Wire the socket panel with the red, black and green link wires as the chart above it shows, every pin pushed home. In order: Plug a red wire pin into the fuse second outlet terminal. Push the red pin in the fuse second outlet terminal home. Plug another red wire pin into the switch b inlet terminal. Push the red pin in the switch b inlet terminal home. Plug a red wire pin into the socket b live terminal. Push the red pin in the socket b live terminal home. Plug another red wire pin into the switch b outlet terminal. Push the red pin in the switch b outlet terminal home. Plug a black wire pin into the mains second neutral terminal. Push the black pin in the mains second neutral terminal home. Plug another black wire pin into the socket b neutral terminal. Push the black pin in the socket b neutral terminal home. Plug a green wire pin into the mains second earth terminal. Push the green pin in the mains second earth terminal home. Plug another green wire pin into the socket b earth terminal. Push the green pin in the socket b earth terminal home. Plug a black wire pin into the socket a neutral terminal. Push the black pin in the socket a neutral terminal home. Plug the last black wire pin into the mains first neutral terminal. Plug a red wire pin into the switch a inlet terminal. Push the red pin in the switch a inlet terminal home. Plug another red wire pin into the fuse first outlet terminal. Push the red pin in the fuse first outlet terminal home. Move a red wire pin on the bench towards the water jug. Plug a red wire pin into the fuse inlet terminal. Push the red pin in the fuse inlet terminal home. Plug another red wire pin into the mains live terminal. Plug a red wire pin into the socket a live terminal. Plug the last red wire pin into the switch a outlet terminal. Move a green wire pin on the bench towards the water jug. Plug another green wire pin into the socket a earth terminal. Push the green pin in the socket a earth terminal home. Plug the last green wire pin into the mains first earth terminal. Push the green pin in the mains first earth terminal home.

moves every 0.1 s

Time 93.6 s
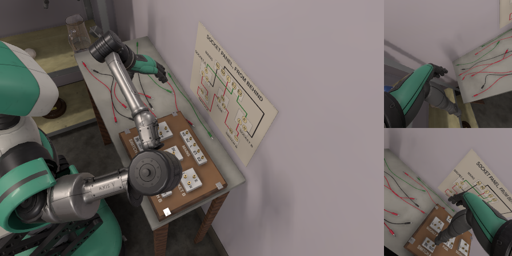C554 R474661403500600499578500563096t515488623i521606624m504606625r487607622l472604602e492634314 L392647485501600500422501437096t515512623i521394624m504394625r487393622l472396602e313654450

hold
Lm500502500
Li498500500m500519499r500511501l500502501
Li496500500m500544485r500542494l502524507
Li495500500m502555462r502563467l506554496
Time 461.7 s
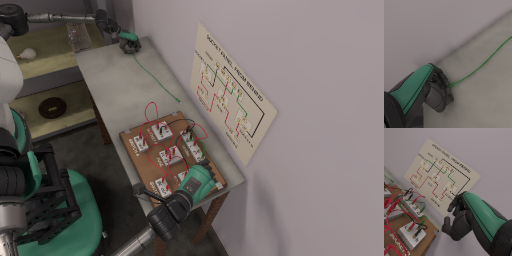C554 R523684336533582547548443567005t517532606i518562608m506544575r490540566l479539559e430673249 L446725515506600494413502451000t518463606i519446608m507455563r490457556l478458551e340672483

Lt500499499i500502499
Lt500501500i500499500
Lt500502500
Lt500502500i500497500
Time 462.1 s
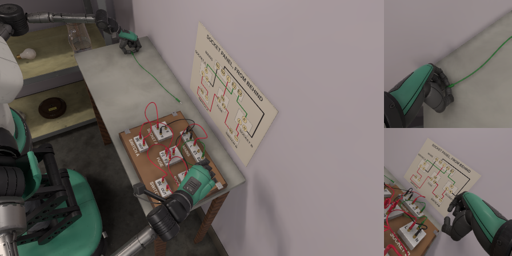C554 R523684336533582547548443567005t517532606i518562608m506544575r490540566l479539559e430673249 L446725515506600494413502451000t518464606i519445608m507455563r490457556l478458551e340672483

Lt500503500i500497500
Lt500504501i499494500m500501503r500502502l500501502
Lt500502500m500501507r500501504l500501503
Lm500502507r500503504l501502506
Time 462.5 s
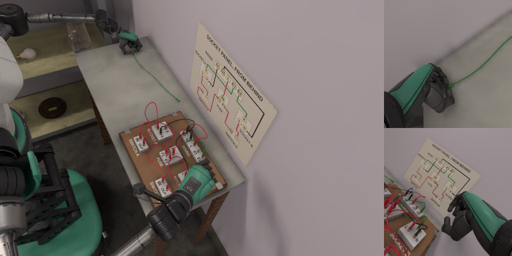C554 R523684336533582547548443567005t517532606i518562608m506544575r490540566l479539559e430673249 L446725515506600494413502451005t518468606i518440608m507456566r490458558l478459552e340672483

Lm500500506r500501506l501501503
Lm500500504r500501503l501502504
L500499500t500500501r500500502l501501503
L500498500m500500502r500500502
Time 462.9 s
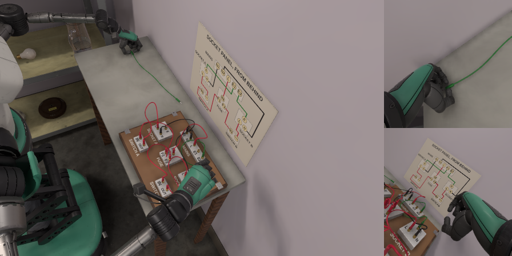C554 R523684336533582547548443567005t517532606i518562608m506544575r490540566l479539559e430673249 L446725515506600494413502451005t518468606i518439608m507457573r490460563l479461558e340672483

L500496500l500500502
L500493500r500500502
L500489498r500500502
L502487495
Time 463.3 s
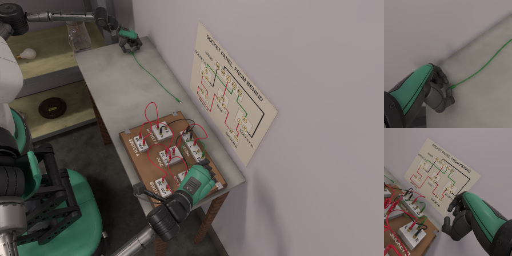C554 R523684336533582547548443567005t517532606i518562608m506544575r490540566l479539559e430673249 L446722514506600494413502451005t518468607i518439608m507457574r490460565l479461559e340671483

L507487487e504494500
L513488479e509494500
L520489468e515496500
L524491459e520498499
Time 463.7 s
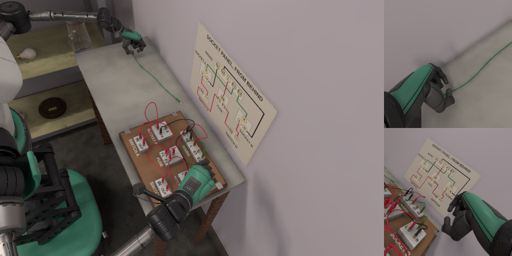C554 R523684336533582547548443567005t517532606i518562608m506544575r490540566l479539559e430673249 L453717504506600494413502451005t518468607i518439608m507457574r490460566l479461559e343669484

L527491455500500501500e524498498
L528490454e527497496
L527493453e530498495
L528491454
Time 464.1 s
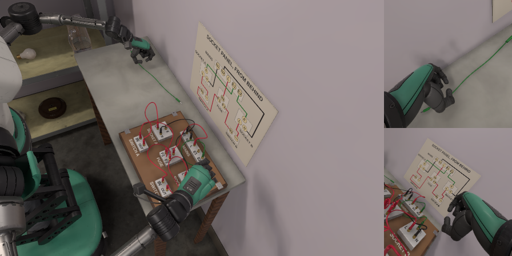C554 R523684336533582547548443567005t517532606i518562608m506544575r490540566l479539559e430672249 L465714485505600494413501451005t518468607i518439608m507457574r490460566l479461559e354668482

L528492454
L528490454
L528491453501500501500
L527492453e537494484
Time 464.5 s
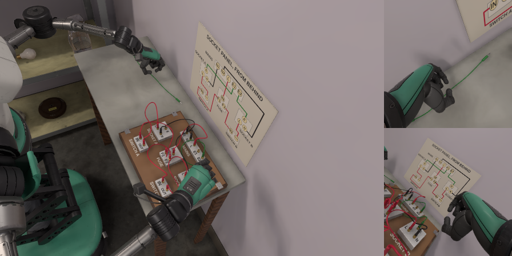C554 R523684336533582547548443567005t517532606i518562608m506544575r490540566l479539559e430673249 L477710466504600494413501451005t518468607i518439608m507457574r490460566l479461559e369668478

L528492453e537492481
L527491455e535493479
L525492458e532495478
L521493464
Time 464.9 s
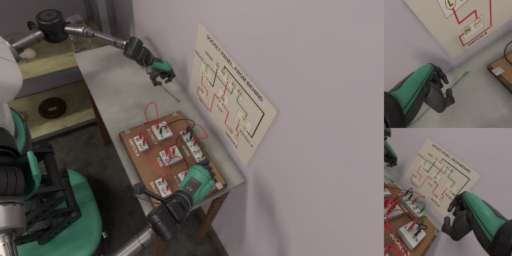C554 R523684336533582547548443567005t517532606i518562608m506544575r490540566l479539559e430673249 L489707448504600494413500451005t518468607i518439608m507457574r490460566l479461559e384665470

L516495474
L510496483500500500500
L504498492
L501499497
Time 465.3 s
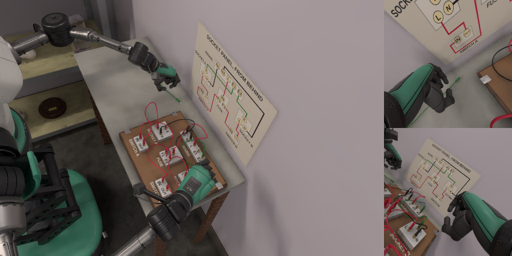C554 R523684336533582547548443567005t517532606i518562608m506544575r490540566l479539559e430673249 L493706442503600494413500451005t518468607i518439608m507457574r490460566l479461559e390664465

hold
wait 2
L502503501500498500500
R499499500500501499500 L505508502500495499500
L509515502500492499500
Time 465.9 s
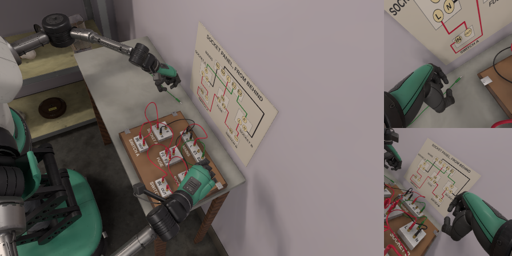C554 R523684336534582547548442567005t517532606i518562608m506544575r490540566l479539559e429673249 L494707442504600494415500448005t518468607i518439608m507457574r490460566l479461559e391665464

L513519503499489499500
L514522502499488499500
L514523502500488499500
L510520502500491499500e511505487
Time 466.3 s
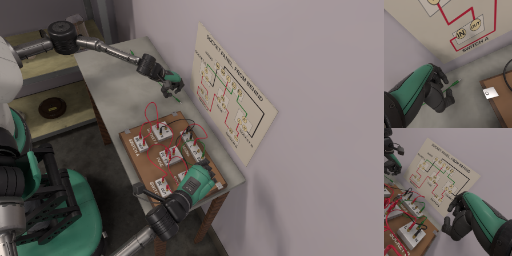C554 R523684336534582547548442566005t517532606i518562608m506544575r490540566l479539559e429673249 L500716443506600494424501435005t518468607i518439608m507457574r490460566l479461559e397669459

R500499500 L506515502500494499500
L503509501
L500506500
hold
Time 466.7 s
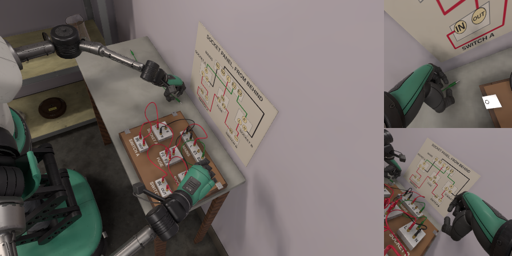C554 R523684336534582547548442566005t517532606i518562608m506544575r490540566l479539559e429673249 L501721444507600494428501431005t518468607i518439608m507457574r490460566l479461559e398670456

hold
hold
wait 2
L502502501500499500500
L503504501
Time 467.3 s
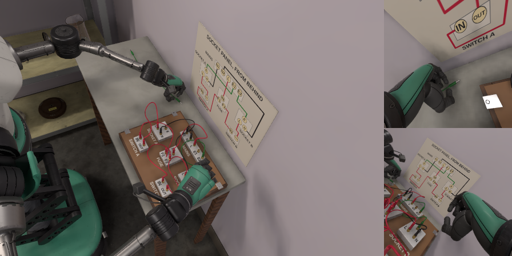C554 R523684336534582547548442566005t517532606i518562608m506544575r490540566l479539559e429673249 L502722444507600494428501430005t518468607i518439608m507457574r490460566l479461559e399670456

L504507502500498500500
L505508503
L504508502
L502507502
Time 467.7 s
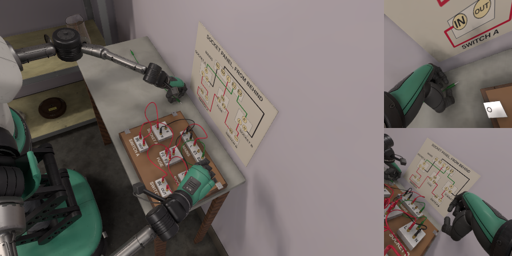C554 R523684336534582547548442566005t517532606i518562608m506544575r490540566l479539559e429673249 L503724445507600494429501429005t518468607i518439608m507457574r490460566l479461559e400672454

L501505502
L501503501
L500503500
hold
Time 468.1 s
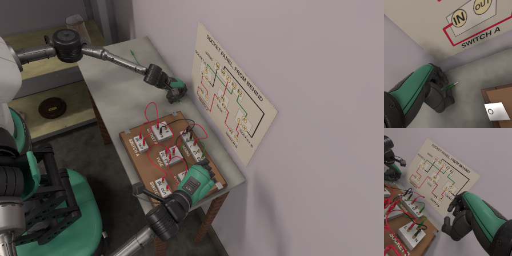C554 R523684336534582547548442566005t517532606i518562608m506544575r490540566l479539559e429673249 L504726445507600495429501429005t518468606i518439608m507457574r490460566l479461559e400672454

hold
L500502500t499495500i500505500
L500501500t500495500
hold
Li500504500
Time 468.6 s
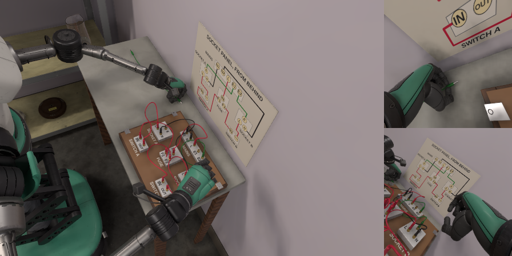C554 R523684336534582547548442566005t517532606i518562608m506544575r490540566l479539559e429673249 L504726445507600495429501429000t517463606i518443607m507457574r490460566l479461559e400672454

Li500504500
L500501500t500503500i500501500
Lt500500499i500501499m500500499r500500499l500500499
Lt501497498i501503498m500500497r500500497l501500497
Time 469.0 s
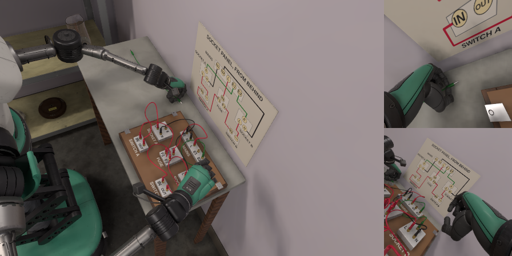C554 R523684336534582547548442566005t517532606i518562608m506544575r490540566l479539559e429673249 L504726446507600495429501429000t518464606i519445607m507457574r490460566l479461559e400672454

Lt501495498i501504498
Lt501495498i501505498m500500497r500500497l501499497
Lt500495498m500500497r500500497l501499498
L500497500m500500497l500500498
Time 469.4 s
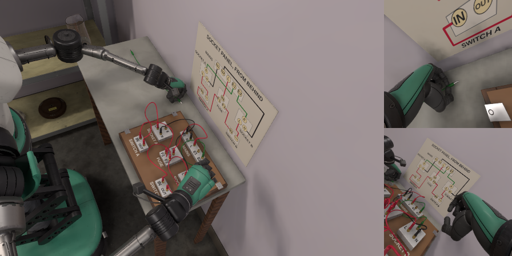C554 R523684336534582547548442566005t517532606i518562608m506544575r490540566l479539559e429673249 L504726445507600495429501429000t518463605i519445607m507457570r490460562l479460556e400673454

L500494500m500500497r500500497l500500498
L500488498502502500500i501505498m500500497l500500498
L499484496504504500500m500500497r500499497l500499498
L498480493506507500500
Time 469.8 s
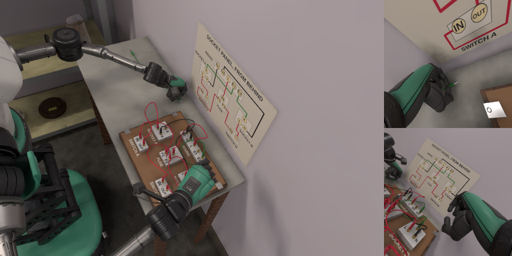C554 R523684336534582547548442566005t517532606i518562608m506544575r490540566l479539559e429673249 L504722445507600497427503431000t518463605i519445608m507457566r490460559l479460553e400671454

L498479491508510500500t501494498i501506497m500499498l500499498
L498479487510513500500m500499498r499499499
L498480485512515500500e499485502
L498479485512516500500
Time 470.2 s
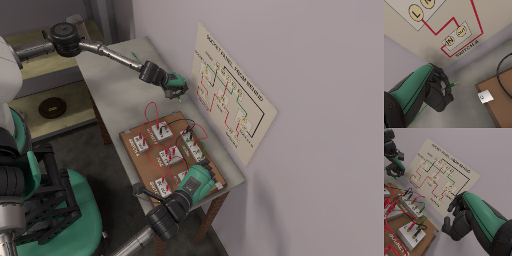C554 R523684336534582547548442566005t517532606i518562608m506544575r490540566l479539559e429673249 L503713440507599510417511446000t518462606i520445608m507456563r490459557l478459551e400666455

L497479485512516501500m500499499r500499499l500499500
L497479485512515501500
L498479485512515500500
L498479485512516500500
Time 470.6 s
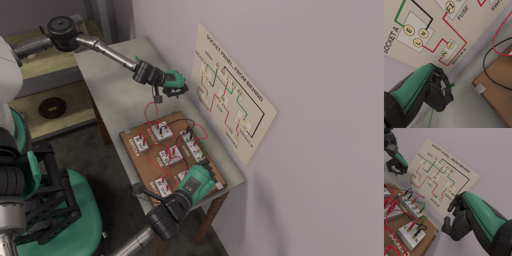C554 R523684336534582547548442566005t517532606i518562608m506544575r490540566l479539559e429673249 L503704435510596525407518469000t518462606i520445608m507455563r490458556l478458551e399660456

L497480485512516500500
L497480485512515500500
L497481485512515500500e499486499
L497483483512516500500e498485499
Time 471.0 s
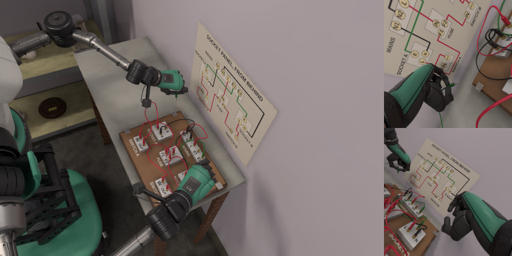C554 R523684336534582547548442566005t517532606i518562608m506544575r490540566l479539559e429673249 L502696429517590539402521494000t518462606i520445608m507455563r490458556l478458551e398655456

L497487481511516500500
L496492478511515500500
L496496476512515500500
L496498476512516501500
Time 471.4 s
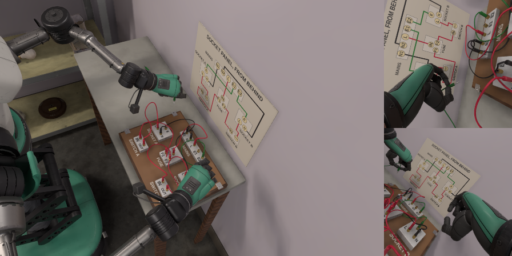C554 R523684336534582547548442566005t517532606i518562608m506544575r490540566l479539559e429673249 L501692420527583550404519519000t518462606i520445608m507455563r490458556l478458551e398652455

L495500475512516501500
L495500475512516500500
L495500475512515500500
L495503476512515500500e502492494
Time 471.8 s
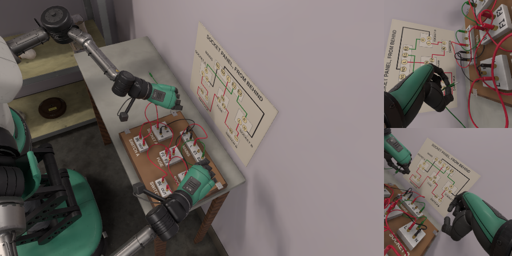C554 R523684336534582547548442566005t517532606i518562608m506544575r490540566l479539559e429673249 L500691410538574556411512544000t518462606i520445608m507455563r490458556l478458551e400650452

L496507479512515500500
L497512484510514500500
L497516488508512500500
L497518492506508500500
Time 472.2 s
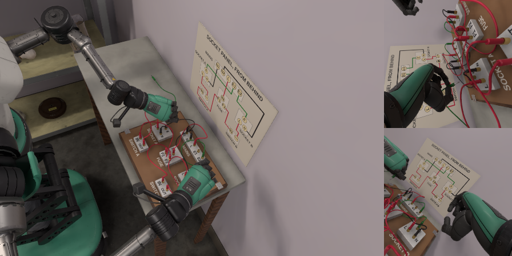C554 R523684336534582547548442566005t517532606i518562608m506544575r490540566l479539559e429673249 L499696403549565558421504562000t518462606i520445608m507455563r490458556l478458551e400649451

L499517496504505500500
L500512498
L500508500
hold
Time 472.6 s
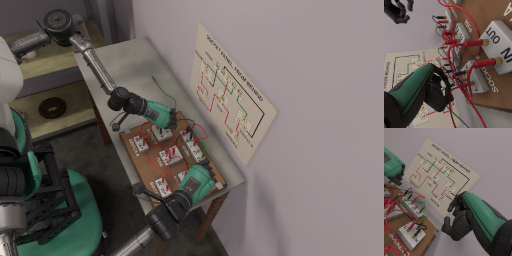C554 R523684336534582547548442566005t517532606i518562608m506544575r490540566l479539559e429673249 L499701401551563558424502565000t518462606i520445608m507455563r490458556l478458551e401652451

hold
hold
hold
hold
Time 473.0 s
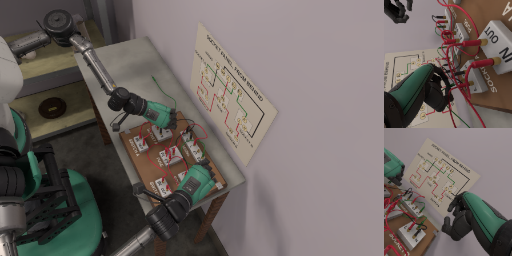C554 R523684336534582547548442566005t517532606i518562608m506544575r490540566l479539559e429673249 L499701402551563558424502565000t518462606i520445608m507455563r490458556l478458551e401652451

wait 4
L499501499
L498503498
L497505498
L498505499
